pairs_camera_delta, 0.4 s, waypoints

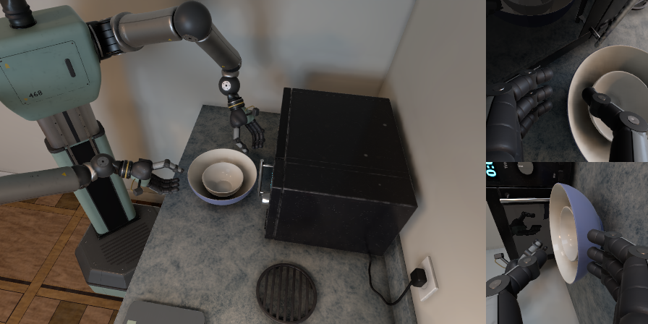R -226 53 1085, 93 18 31, -34 72 60, 49, tips 0 -34 145, 23 33 146, 0 33 146, -23 33 146. L 31 -57 1172, 34 93 16, -75 37 -55, 36, tips 0 28 145, 23 -26 147, 0 -26 147, -23 -26 147. Camera 964, 2 -69 -73

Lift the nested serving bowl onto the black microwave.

R: position x=+29 y=+20 z=+37 grip=+1 thumb thumb_x=+0 thumb_y=+0 thumb_z=+0 index index_x=+0 index_y=+0 index_z=+0 middle middle_x=+0 middle_y=+0 middle_z=+0 ring ring_x=+0 ring_y=+0 ring_z=+0 | L: position x=-14 y=+40 z=+38 rotation rx=+0.0 ry=-0.1 rz=+0.0 grip=-10 thumb thumb_x=+0 thumb_y=-6 thumb_z=-1 index index_x=+0 index_y=+5 index_z=+0 middle middle_x=+0 middle_y=+5 middle_z=+0 ring ring_x=+0 ring_y=+5 ring_z=+0
